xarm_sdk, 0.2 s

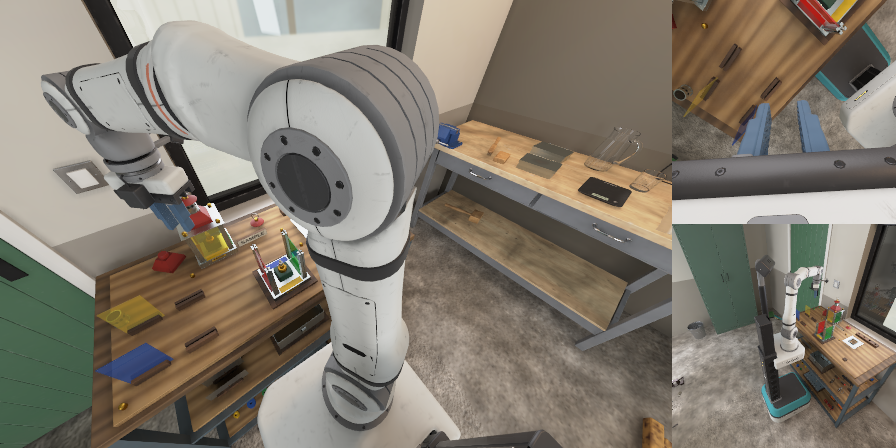R 436 190 392, 0 -1 -100, -66 -75 0, 25. Base. Camera -8 105 707, 60 -39 -70, -55 -83 0
arm.set_servo_cartesian([435.9, 190.0, 392.0, 180.0, -0.4, -41.4])
arm.set_gripper_position(196)
base.move(0.0, 0.0, 0.0)

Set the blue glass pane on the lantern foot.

arm.set_servo_cartesian([429.8, 251.6, 389.8, 180.4, -0.3, -48.9])
base.move(-0.2, 0.0, 0.0)
